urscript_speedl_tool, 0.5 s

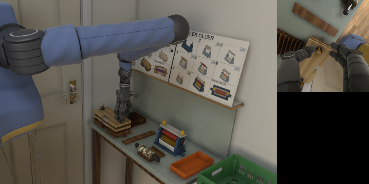R -47 707 1481, 0 100 -1, -42 -1 -91, 45, tips 0 -35 176, 15 33 179, -15 33 178. Base. Camera 837, 2 35 94, 100 -5 0

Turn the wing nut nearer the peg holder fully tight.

speedl(in_tool([0.002, 0.007, 0.006, 0.01, 0.00, 0.00]), a=5)
rq_move(180)
set_thumb([0.000, 0.000, 0.000])
set_index([0.000, 0.000, 0.000])
set_middle([0.000, 0.000, 0.000])
set_base([0.000, 0.000, 0.000])
